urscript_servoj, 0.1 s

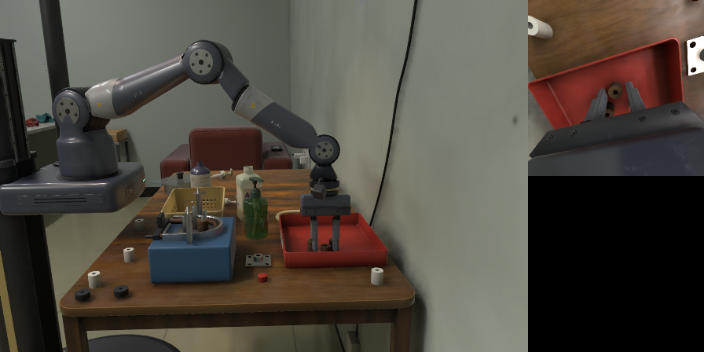R joints 14 78 44 -10 57 82, 662 -186 32, 0 -15 -99, -100 0 0, 36. Torso joints 537. Base. Camera 505 -1097 414, 2 97 -23, 100 -2 -2
servoj([0.2472, 1.3542, 0.7664, -0.1802, 0.9895, 1.4253])
rq_move(172)
set_torso([0.537])
set_base([0.000, 0.000, 0.0000])

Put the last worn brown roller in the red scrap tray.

servoj([0.2476, 1.2964, 0.7981, -0.1771, 1.0146, 1.4195])
set_base([0.000, 0.000, 0.0002])
